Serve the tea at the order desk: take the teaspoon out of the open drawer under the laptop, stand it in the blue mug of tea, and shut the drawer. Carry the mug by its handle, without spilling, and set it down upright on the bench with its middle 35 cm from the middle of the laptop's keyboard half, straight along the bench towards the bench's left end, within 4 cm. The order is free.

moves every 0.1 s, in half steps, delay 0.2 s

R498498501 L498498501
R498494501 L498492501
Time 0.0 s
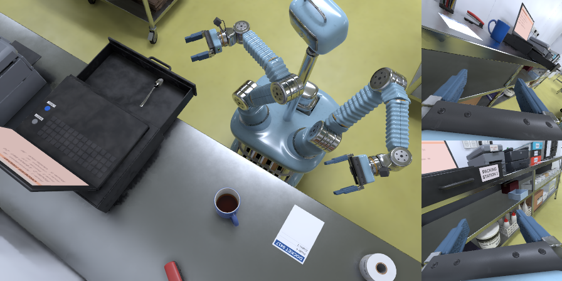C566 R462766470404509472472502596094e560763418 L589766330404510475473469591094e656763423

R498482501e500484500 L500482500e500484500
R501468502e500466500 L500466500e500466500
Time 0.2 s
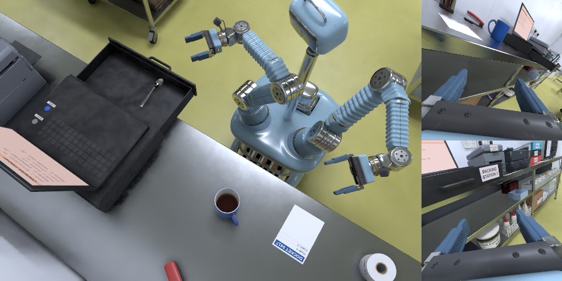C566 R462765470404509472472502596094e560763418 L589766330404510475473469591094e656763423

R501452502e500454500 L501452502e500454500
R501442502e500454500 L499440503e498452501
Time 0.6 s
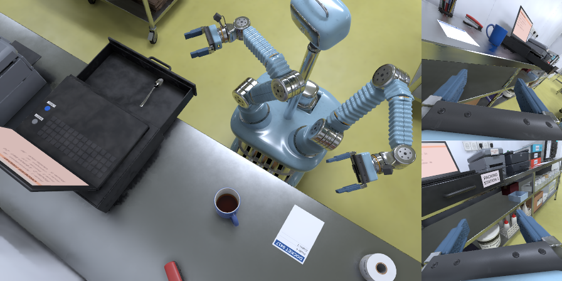C566 R463758470404509472472502596094e560757418 L589758330404510475473469591094e656758423

R498454501e500456500 L498452501e500456500
R498458501e500456500 L499456503e500456500
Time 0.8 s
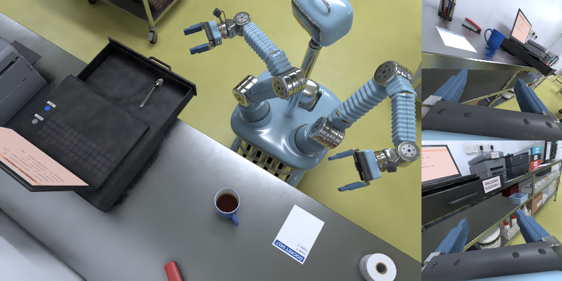C566 R462753470404509472472502596094e560753418 L589753329404510475473469591094e656753423

R498456501e500456500 L498454501e500456500
R499456503e500456500 L498456501e502456499
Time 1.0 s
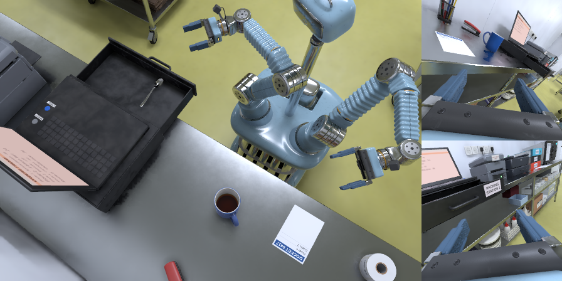C566 R462748470404509472472502596094e559748418 L589748330404510475473469591094e656749423

R501458502e500456500 L498456501e502456499
R500466500e502456499 L501466502e503456501
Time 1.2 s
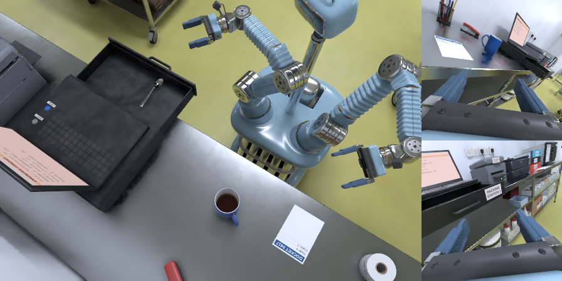C566 R462744470404509472472502596094e559744418 L589744330404510475473469591094e656744423

Re502472499 L501480502e501472502
hold
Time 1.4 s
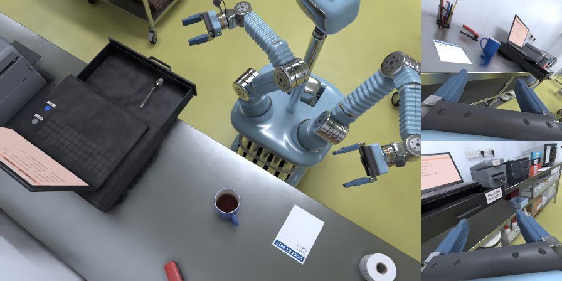C566 R463740470404509472472502596094e559739418 L589740330404510475473469591094e656740423

R499498503
hold
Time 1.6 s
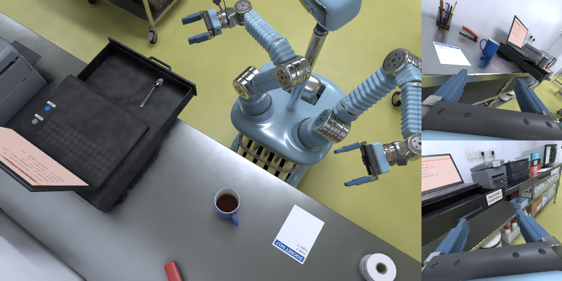C566 R462739469404509472472502596094e560736418 L589739330404509475473469591094e656736423

hold
hold
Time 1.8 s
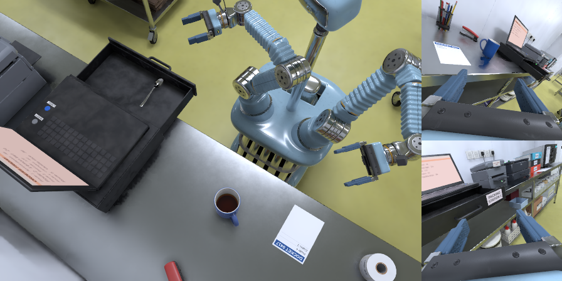C566 R462739470404509472472502596094e560736418 L589739330404509475473469591094e656737423

L488496495499500498460
L475498488496500497460
L455498479495498496460
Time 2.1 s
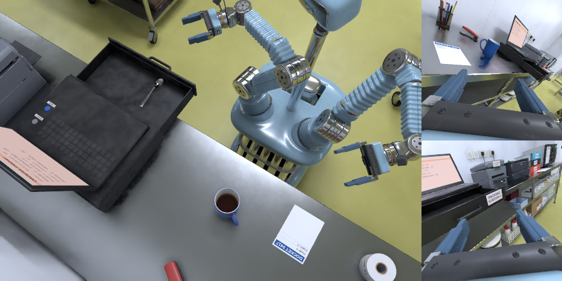C566 R462739470404509472472502596094e560736418 L589739330404510475473469591094e656737423

L436498471493498495461
L419498460492498493500
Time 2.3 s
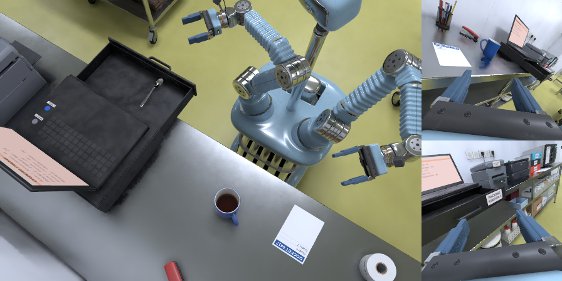C566 R462739470404509472472502596094e560736418 L586739328404510475473470592072e656736422

L409498454491498491500
L403498452490498490500
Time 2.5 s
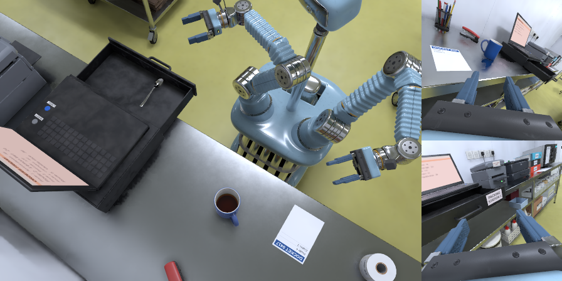C566 R462739470404509472472502596094e560736418 L579739324404512474472473592043e655734419

L402500453488498491500
L401498452488496491500
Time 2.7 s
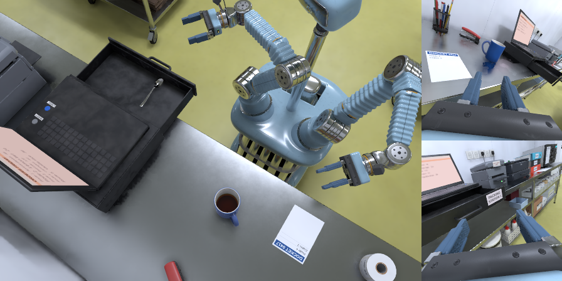C566 R462739470404509472472502596094e560736418 L570739319405514473470477593040e653732412

L402498451488496491500
L403498452488496491500
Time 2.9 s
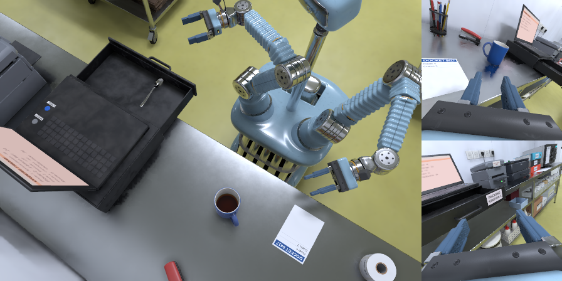C566 R462739470404509472472502596094e560736418 L560740315405517472469482593040e650729405

L403498452488498491500
L402496453488498491500
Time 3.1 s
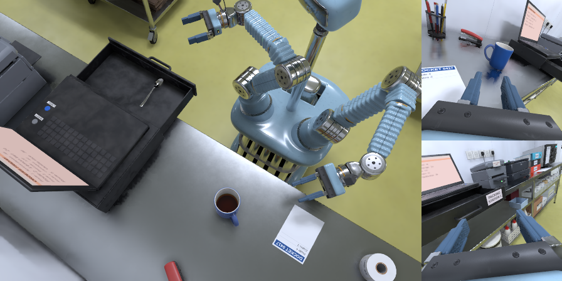C566 R462739470404509472472502596094e560736418 L550740309406519470468486594040e646727398

L404496454489496492500
L413496458490496494500
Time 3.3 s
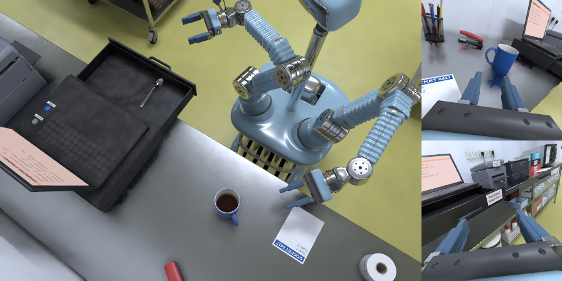C566 R462739470404509472472502596094e560736418 L540740304407521469467491594040e641726390

L426496465493498495500
L444496473494498497500
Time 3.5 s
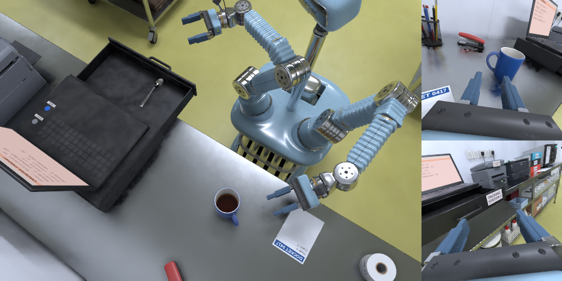C566 R462739469404509472472502596094e560736418 L531740300408523468466496594040e636726383

L465496482496498497500
L483494493
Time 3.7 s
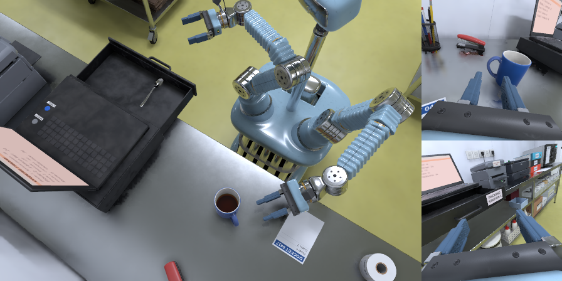C566 R462739469404509472472502596094e560736418 L524740296409524467465498594040e632726376

hold
L499496503498500501500
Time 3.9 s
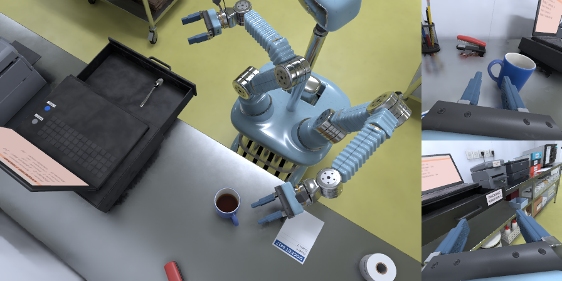C566 R462739469404509472472502596094e560736418 L521740294409525466465499594040e629726373

hold
L501496502
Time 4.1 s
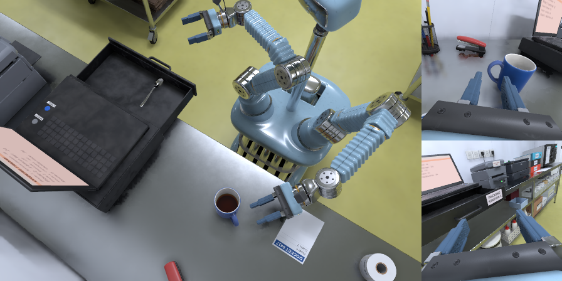C566 R462739470404509472472502596094e560736418 L520740294409524466465500594040e628726373

hold
L498498501500500500486
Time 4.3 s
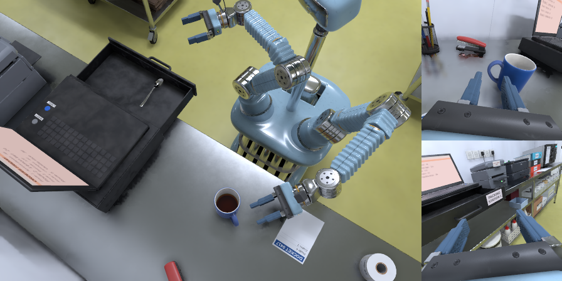C566 R462739470404509472472502596094e560736418 L521740294409524466465500594040e628726373

L495500498500498500500
L491504496
L485506493500496500500
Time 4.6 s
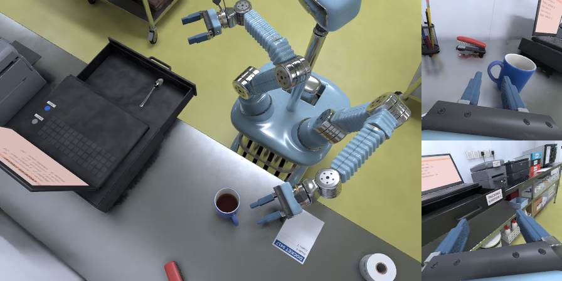C566 R462739470404509472472502596094e560736418 L520740294409524466465500594039e628726373

L478508489
L471508489499496498500
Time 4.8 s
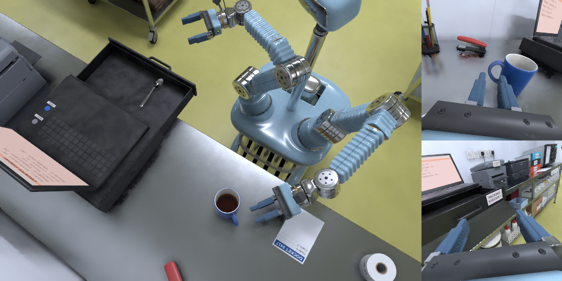C566 R462739469404509472472502596094e560736418 L520741294409524465464500593026e628726372

L468510488
L466508489
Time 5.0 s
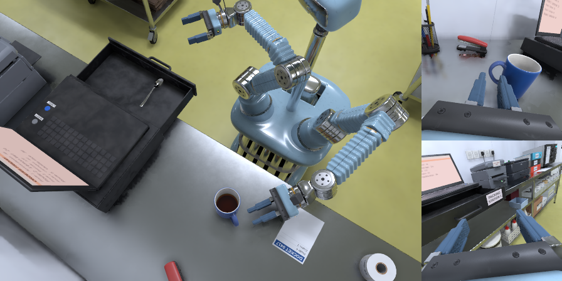C566 R462739469404509472472502596094e560736418 L517742292410524464463500593026e626727370

L468506488
L468506488
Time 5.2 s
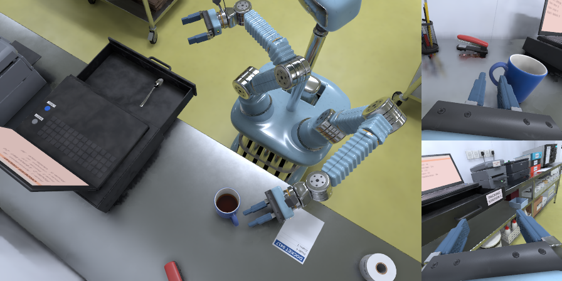C566 R462739469404509472472502596094e560736418 L514743291410525463462500592026e624727368

L471504489
L475504491
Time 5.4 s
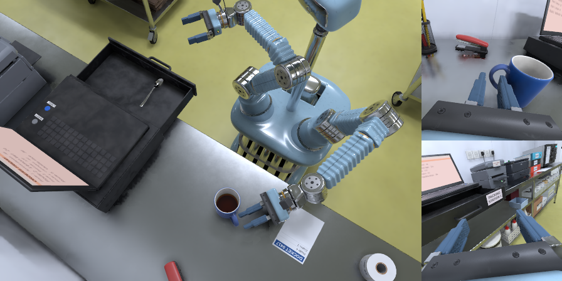C566 R462739469404509472472502596094e560736418 L511744289410525463462500592026e622728366

L481500494
L487500498
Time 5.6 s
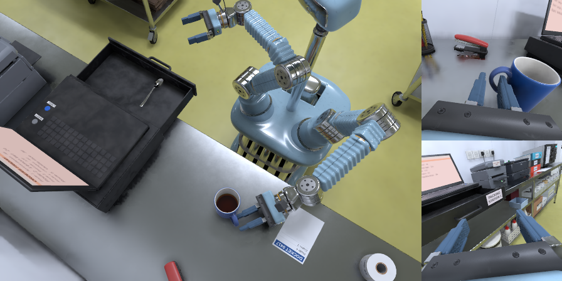C566 R462739470404509472472502596094e560736418 L508745288411525463462500592026e619728364

L493496499
L498494501
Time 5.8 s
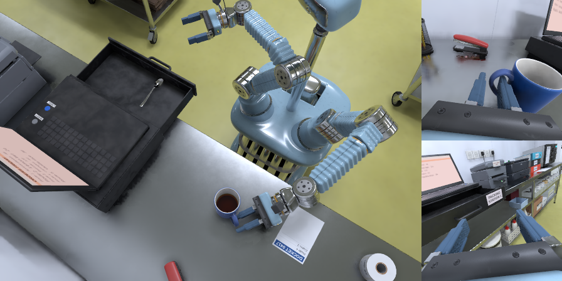C566 R462739470404509472472502596094e560736418 L506746287411525463462500592026e618729362

hold
hold
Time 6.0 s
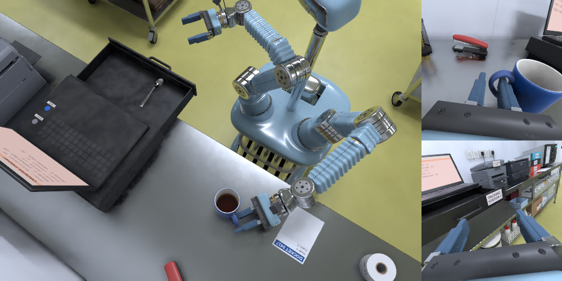C566 R462739470404509472472502596094e560736418 L505746287411525463462500592026e617729362

L501496502500500500474
hold
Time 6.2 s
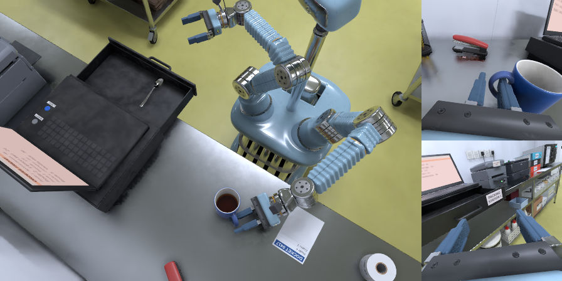C566 R462739470404509472472502596094e560736418 L505745287411525463462500592026e617729362

hold
hold
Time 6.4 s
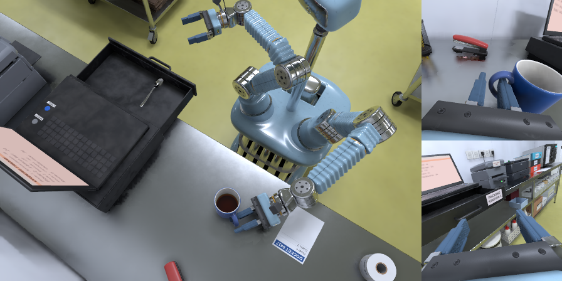C566 R462739470404509472472502596094e560736418 L505745287410525463462500592018e617729362

hold
hold
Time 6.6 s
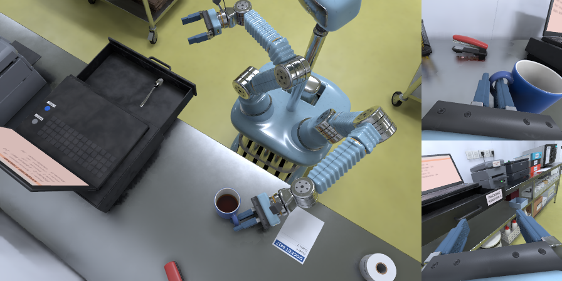C566 R462739470404509472472502596094e560736418 L505745287410525463462500592014e617729362

L498492501
L495486503497500499500
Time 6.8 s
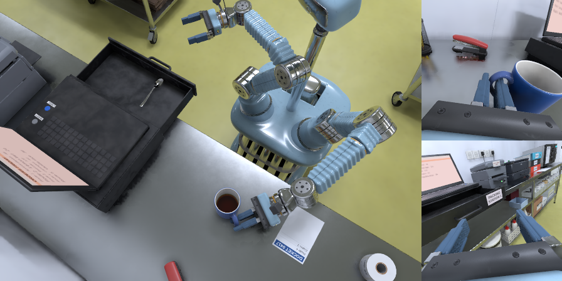C566 R462739470404509472472502596094e560736418 L505745287410525463462499592014e617729362

L487478505
L474472510
